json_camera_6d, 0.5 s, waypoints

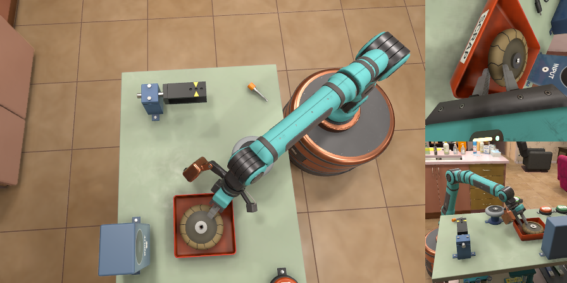R 4 222 947, -40 69 60, -48 40 -78, 29. Camera 1996, 0 -28 -96
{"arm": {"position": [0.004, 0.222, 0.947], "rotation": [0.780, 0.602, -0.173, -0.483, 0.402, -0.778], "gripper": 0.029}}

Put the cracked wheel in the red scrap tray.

{"arm": {"position": [0.004, 0.222, 0.947], "rotation": [0.780, 0.602, -0.173, -0.484, 0.403, -0.777], "gripper": 0.040}}
